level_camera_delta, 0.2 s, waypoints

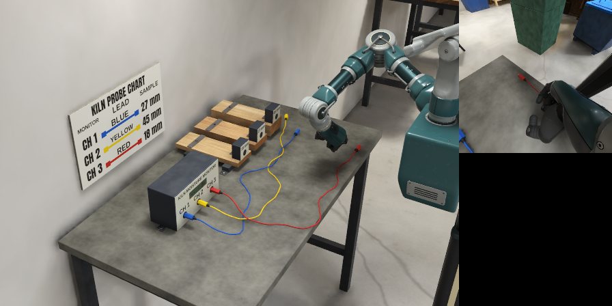R 334 1037 1686, -15 84 53, 96 26 -14, 15, tips 17 26 107, 17 68 108, 6 43 74, -10 40 66, -22 40 59. Base. Camera 1957, 0 54 84, 100 1 0

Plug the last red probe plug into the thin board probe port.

R549509517493506488499t500500500i500500500m500500500l500500500 B500500500
